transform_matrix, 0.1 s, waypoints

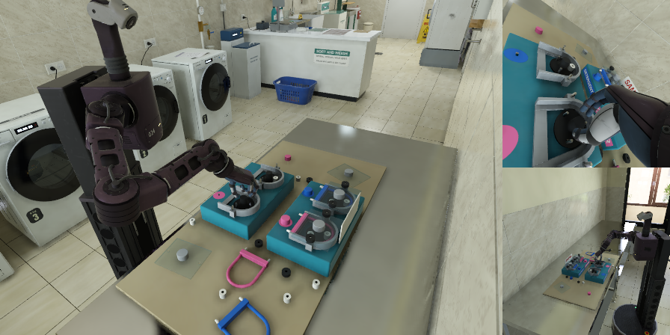R 444 -138 116, 0 0 -100, 92 39 0, 30, tips 13 18 105, 20 60 106, 5 61 105, -9 34 54, -18 33 48. Base. Camera 605 -854 691, -15 82 -55, 99 15 -5
matrix: -0.387 0.922 0.001 0.444 0.922 0.387 0.004 -0.138 0.003 0.002 -1.000 0.116; gripper: 0.030; thumb: 0.013 0.018 0.105; index: 0.020 0.060 0.106; middle: 0.005 0.061 0.105; ring: -0.009 0.034 0.054; little: -0.018 0.033 0.048
base: 0.000 0.000 0.000

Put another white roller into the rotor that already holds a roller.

matrix: -0.246 0.969 0.001 0.502 0.969 0.246 0.004 -0.198 0.004 0.002 -1.000 0.152; gripper: 0.029; thumb: 0.012 0.018 0.105; ring: -0.009 0.034 0.056; little: -0.018 0.033 0.050
